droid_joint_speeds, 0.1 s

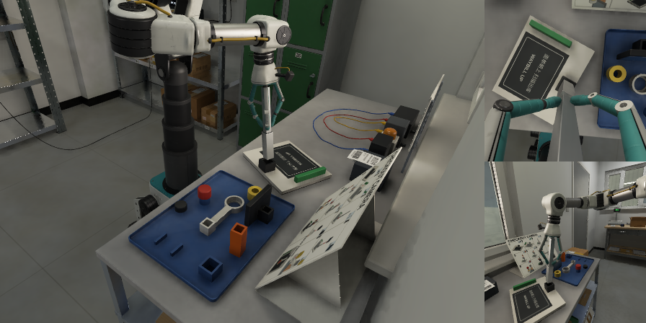R joints 84 35 -90 104 -102 81 2, 494 -33 931, 13 7 -99, -36 -92 -11, 17, tips 0 -13 198, 13 8 199, -14 8 199. Torso joints 398. Base. Camera 995 -804 1407, -50 65 -56, 77 64 6

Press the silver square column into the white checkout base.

[-0.05, -0.02, -0.04, -0.04, -0.06, -0.05, 0.00, 0.99, 0.000, 0.000, 0.000, 0.000, 0.000, 0.000, 0.000, 0.000, 0.000, 0.000, 0.000, 0.000, 0.00]
